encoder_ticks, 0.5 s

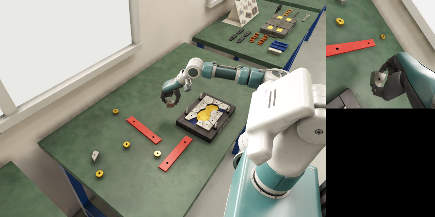R joints 113 99 -115 103 89 -54 -9, 443 -473 955, -4 -4 -100, 98 21 -5, 22, tips 15 21 124, 15 70 125, 7 45 63, -10 43 56, -22 41 51. Torso joints 690. Base. Camera 177 309 1696, 26 -67 -69, -92 -38 2
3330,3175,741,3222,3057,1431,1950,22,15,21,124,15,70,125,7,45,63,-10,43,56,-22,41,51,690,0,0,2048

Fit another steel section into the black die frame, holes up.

3352,3314,756,3236,3275,1231,1368,7,17,42,119,18,50,119,7,45,63,-10,43,56,-21,41,52,692,0,0,2048
